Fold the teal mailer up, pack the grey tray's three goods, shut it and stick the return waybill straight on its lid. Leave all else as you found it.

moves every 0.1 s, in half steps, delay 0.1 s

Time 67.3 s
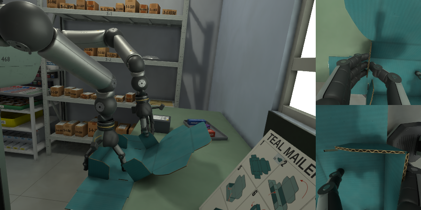C513 R462602414502600500401502511121t500430645i523568647m500569647r477568647e433491358 L497586460523597498489500401000t500508644i523494645m500493646r477492646e445479515

Rm500497501 L464512499495500464500
L466516499495500464500
Rt500507501 L465520501495500464500
Rm500497500 L467524502495500464500e498552521
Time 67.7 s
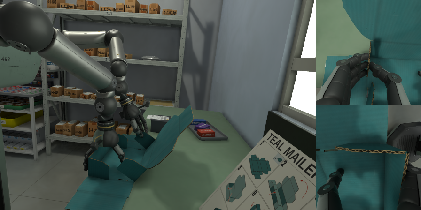C513 R462602414502600500401502511120t500430645i523568647m500568647r477567646e433491358 L491588460550586495490500401000t500508644i523494645m500493646r477493646e443480522

Rt500507502 L469528503495500464500e495570524
L471532502495500464500e496574520
Rr500500501 L471536502497502464500
Rm500500501 L471542502497500464500
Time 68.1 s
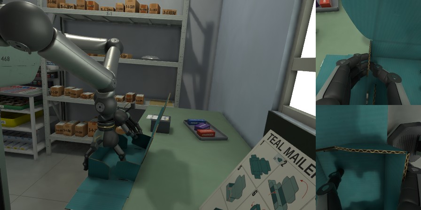C513 R462602414502600500401502511119t500430645i523568647m500567647r477567646e433491358 L485591460573568492490499401000t500508644i523494645m500493646r477493646e443493527

L481534503498500473500
L493520501501500487500i500508497
Li500510496
Rm500499500
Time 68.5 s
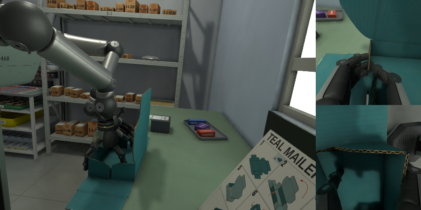C513 R462602414502600500401502511121t500430645i523568647m500568647r477569647e433491358 L482594460584553491490500400000t500508644i523493645m500493646r477493646e444495521

Ri500500501
R499512497t500507502 L494518500500502494500
R486484499t500503503i500504501m500503501r500502501
R466444499t500499502i500507499m500506500r500506500
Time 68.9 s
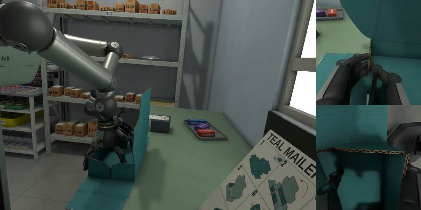C513 R462602414502600500401502511120t500430645i523569647m500568647r477569647e433491358 L482594460583554491490499400000t500508644i523494645m500493646r477492646e444495522

R465410497t500491498i500510497m500511497r500510497
R473398487t500485494i500510495m500511495r500511495e482434469
R484416476498494495500t500484491i500511493m500512493r500511493e479440466
R494450467495484485500t500484490i500511492m500512492r500511492e481458473 L496518500
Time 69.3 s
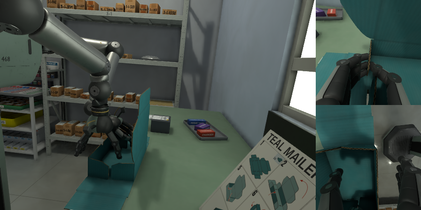C513 R456586412501600500401501511126t500425645i523579645m500578645r477578645e430480352 L482594460584554491490499400000t500508644i523494645m500493646r477492646e444495522

R502476462493478480500t500485489i500512491m500512491r500512491
R506486457492474477500t500486490i500512492m500512492r500512492
R507490455491474475500
R507492455491474475500r500505497
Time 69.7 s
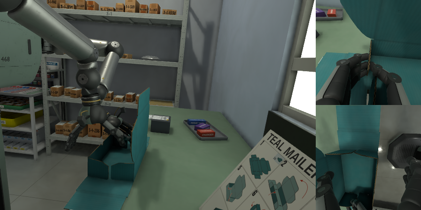C513 R456578404515599497401515495126t500408634i523592635m500592635r477592635e426473345 L481594460584554491490499401000t500508644i523494645m500493646r477492646e444495521

R507492455491474475500
R508492454491474475500
R508492454493474475500
R508492454493476474500
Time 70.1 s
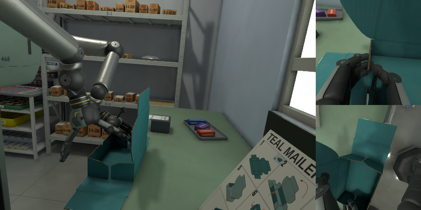C513 R459576394535594495409533474126t500402630i523597632m500597632r477597632e420471336 L481594460584554491490499401000t500508644i523494645m500493646r477492646e444495521

R505494455491476473500
R502498458491474475500e446538429
R500502461493472475500e433556419
R495508464493474474500e414568414
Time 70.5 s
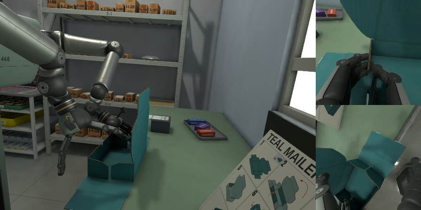C513 R460575384553585498424547456126t500402630i523597632m500597632r477597632e410475322 L481594460584554491490499401000t500508644i523494645m500493646r477492646e444494521

R480522458494482478500e395582417
R464538449498492484500e374588422
R453554451500498489500e376576438
R442564462501500492500e388566462
